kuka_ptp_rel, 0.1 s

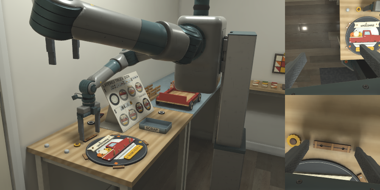R joints 73 8 -106 80 -105 70 -92, 581 37 27, 0 0 -100, -18 -98 0, 110. L joints 111 60 -84 117 111 -106 61, 485 330 479, 0 0 -100, 0 -100 0, 128. Torso joints 828. Base. Camera -116 1121 636, 33 -90 -29, -93 -36 2

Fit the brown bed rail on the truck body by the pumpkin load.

R: PTP_REL {A1 -0.16, A2 -0.06, A3 -0.06, A4 -0.23, A5 -0.08, A6 -0.14, A7 -0.11}
